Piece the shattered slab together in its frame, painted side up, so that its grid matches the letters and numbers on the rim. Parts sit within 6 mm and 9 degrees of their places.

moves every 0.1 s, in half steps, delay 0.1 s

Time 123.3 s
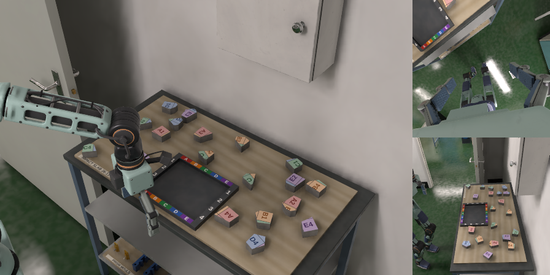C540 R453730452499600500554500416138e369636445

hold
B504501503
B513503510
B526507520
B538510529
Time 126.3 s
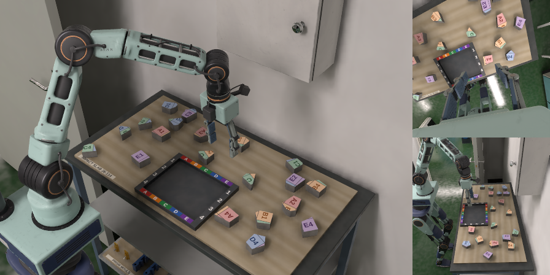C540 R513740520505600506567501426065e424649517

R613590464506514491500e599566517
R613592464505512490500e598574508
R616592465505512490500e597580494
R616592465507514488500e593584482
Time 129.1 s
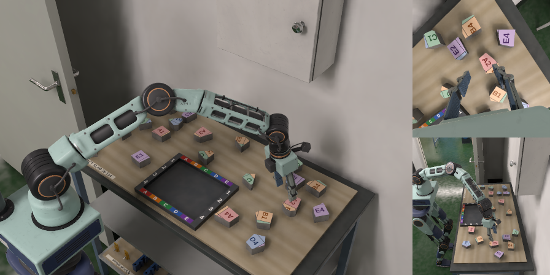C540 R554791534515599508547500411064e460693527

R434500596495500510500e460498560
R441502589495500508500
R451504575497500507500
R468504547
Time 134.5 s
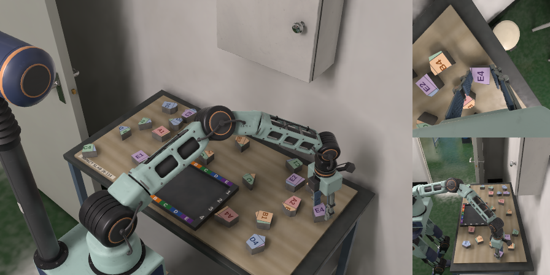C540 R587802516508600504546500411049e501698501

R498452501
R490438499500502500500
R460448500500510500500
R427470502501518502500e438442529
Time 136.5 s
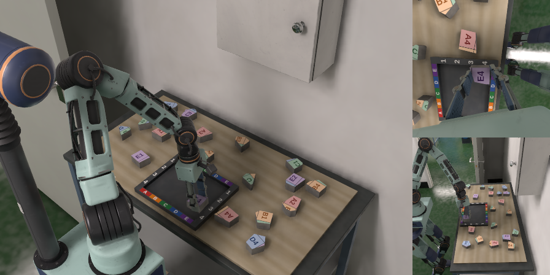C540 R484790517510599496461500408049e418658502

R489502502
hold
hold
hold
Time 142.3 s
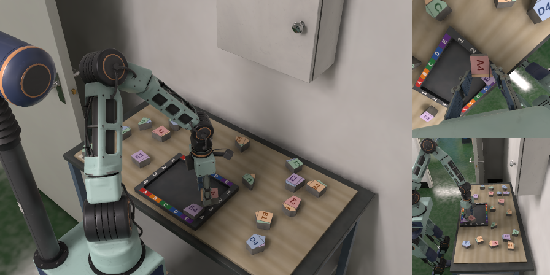C540 R488790526500600500541500409053e435654501

R456498524500428500500
R456498524500428500500
R455498522500428500500
R456498524500428500500
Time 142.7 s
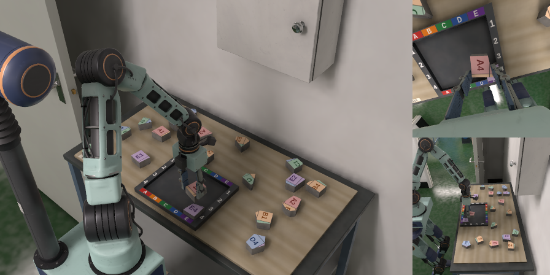C540 R479790531500600500584500445053e434651497

R458498523500428500500e493494493
R456498524501428502500
R456498524501428502500
R458500523502428499500
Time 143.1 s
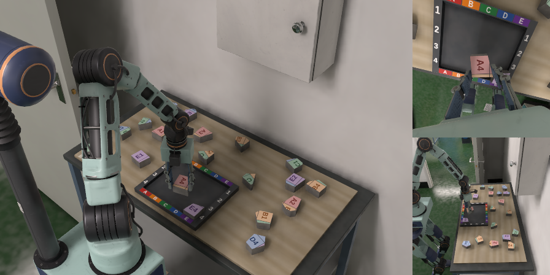C540 R469790536499600500600501498053e434650496

R456500524502428499500
R456498524500428500500
R456498524500428500500
R458498523500428500500e493502500
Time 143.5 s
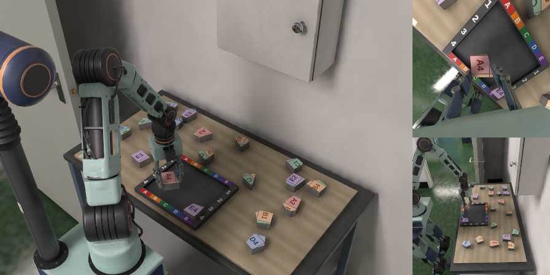C540 R459790541500600500586500552053e434650495

R457498521500430500500
R461502521500436500500
R467504519501446502500
R479506511501464502500
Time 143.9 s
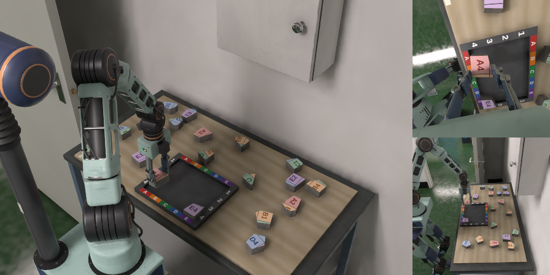C540 R451790546499600499552501586053e433651496

R489504505503482501500
hold
R500498500500498500500
hold
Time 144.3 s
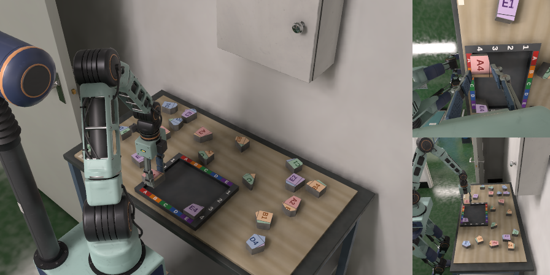C540 R449791546499600500544500590053e433651496

hold
R502504499
R504508499498502501500
R503514501
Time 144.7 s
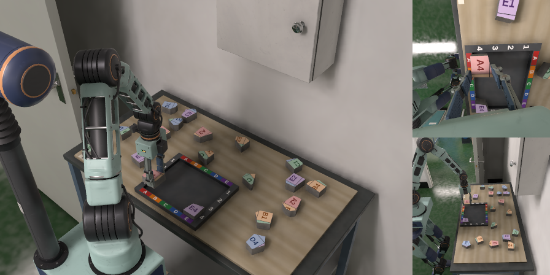C540 R450792546499600499544501590053e434651497

R500520500500500500500
R499526498
R499528498
R496524501
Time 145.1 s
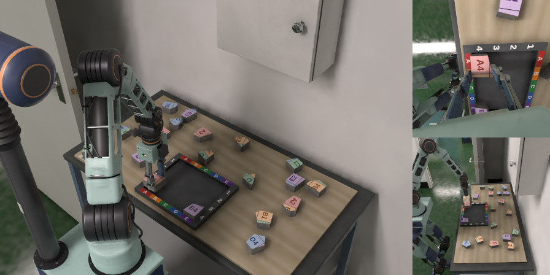C540 R450797546499600499544501590053e435654501

R496522501
R497514499
R500508500500500500510
R500502500500500500506
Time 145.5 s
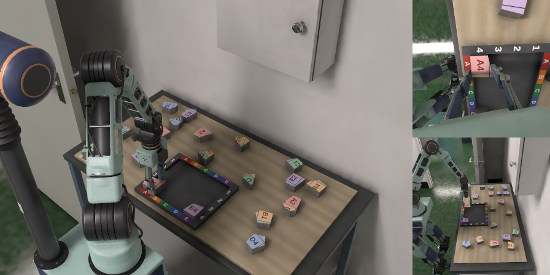C540 R449801546499600499544501590054e435656503

R500502500
hold
hold
hold
R500480500
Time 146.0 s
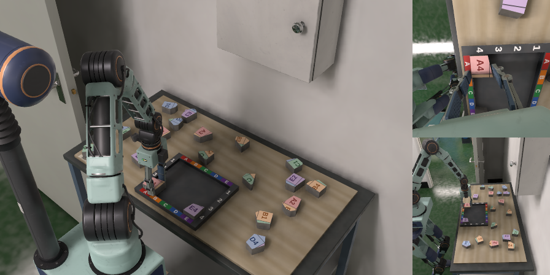C540 R449801546499600499544501590060e435656503

R498460504500502500500
R486460523500508500500
R477474549500514500500
R464488576500520500500e461524528
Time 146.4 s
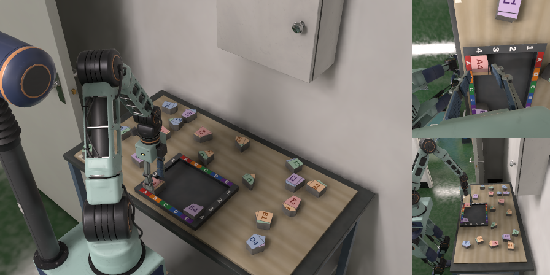C540 R447794550499600500548501588060e432654501

R453498593500526500500
R449502600500530500500
R450502602502530499500
R456502591502526499500
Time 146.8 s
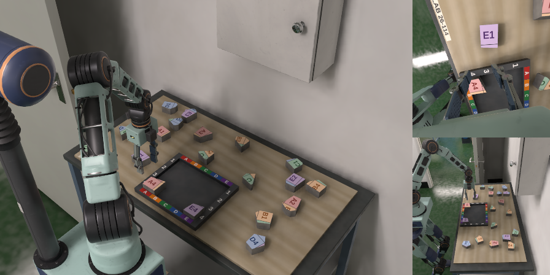C540 R437794570500600499565501576060e422664510

R463500575503522501500
R475500550503514501500
R489500527
R497500509501502502500
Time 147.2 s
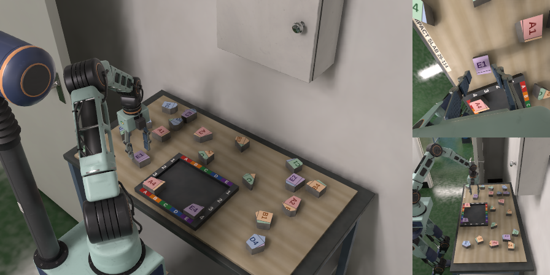C540 R430794584500600499575500567060e419671515

hold
hold
R500500500502500499500
hold
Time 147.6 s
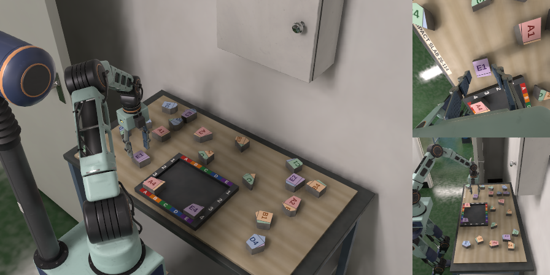C540 R430794585500600500575500566060e419671515

hold
hold
hold
R503510501
R503522501
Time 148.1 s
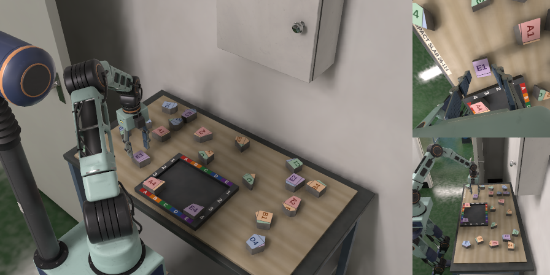C540 R430794585500600500575500566060e419672516

R503532501
R502534499
R500526500
R500518500500500500480
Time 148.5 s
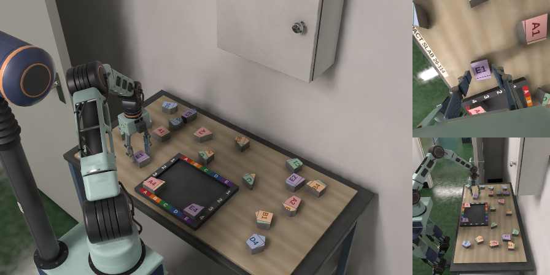C540 R431800585500600500575500566060e419675518

R500510500e492508503
hold
hold
hold
